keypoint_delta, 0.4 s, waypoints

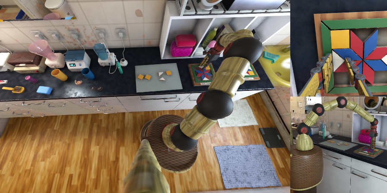R 556 767 608, 0 100 0, 7 0 -100, 34. Camera 812, 0 93 36, 100 0 0

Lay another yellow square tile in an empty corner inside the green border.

R495492499499499524502500478
